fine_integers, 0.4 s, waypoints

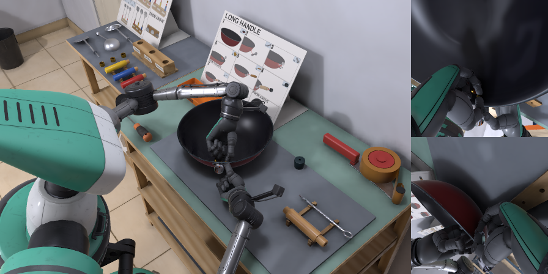R 485 219 84, -31 91 28, 14 33 -93, 0, tips 19 36 107, 20 55 109, 6 45 63, -10 43 56, -22 42 51. L 486 218 85, -11 -92 -38, 48 -38 79, 0, tips 16 -36 106, 21 -54 108, 7 -44 67, -9 -40 59, -21 -39 53. Base. Camera 425 -585 952, 1 73 -68, 99 -9 -8
48536,21865,8393,-12394,-3605,715,0,1897,3603,10671,2008,5456,10868,639,4511,6259,-971,4326,5632,-2166,4222,5084,48598,21848,8532,19407,4202,-4385,0,1611,-3596,10599,2140,-5405,10773,676,-4374,6677,-939,-4003,5876,-2095,-3946,5331,0,0,0

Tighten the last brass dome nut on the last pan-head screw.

48490,21893,8441,-12397,-3614,718,19,1983,4408,10228,2055,4690,10465,639,4533,6327,-980,4337,5623,-2132,4227,5070,48532,21858,8443,19653,72,-1638,0,2011,-4696,9999,2074,-4296,10059,677,-4476,6305,-1035,-4162,5641,-2095,-4046,5131,-4,-5,-4
